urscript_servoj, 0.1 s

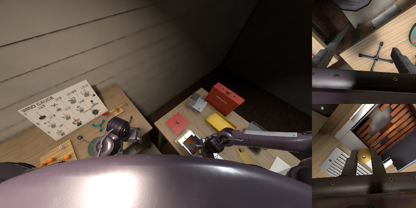R joints 57 66 -119 110 -34 -30 -150, 247 -291 72, 0 0 -100, 100 3 0, 25. L joints -31 9 -16 135 -5 -103 23, 269 148 234, 0 0 -100, 0 100 0, 110. Torso joints 945. Base. Camera 123 -1 842, 54 1 -84, 1 -100 0
servoj([0.9864, 1.1481, -2.0734, 1.9133, -0.5983, -0.5168, -2.6141]) # right
rq_move(197) # right
servoj([-0.5474, 0.1501, -0.2795, 2.3619, -0.0912, -1.7980, 0.4042]) # left
rq_move(0) # left
set_torso([0.945])
set_base([0.000, 0.000, 0.0000])

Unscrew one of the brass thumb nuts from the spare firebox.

servoj([0.9869, 1.1482, -2.0727, 1.9135, -0.6001, -0.5153, -2.6159]) # right
rq_move(169) # right
set_base([0.000, 0.000, -0.0002])
